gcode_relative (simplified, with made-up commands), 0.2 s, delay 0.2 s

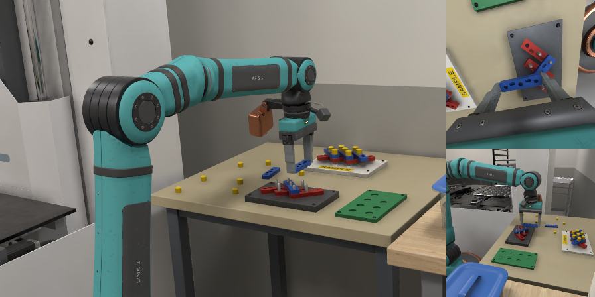R 687 97 79, 0 0 -100, -97 -24 0, 82. Camera -495 -1001 549, 63 74 -25, 74 -66 -8

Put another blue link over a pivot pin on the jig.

G91 G1 X-11.6 Y-16.1 Z-8.7 A-0.1 B0.1 C11.8 S71.6
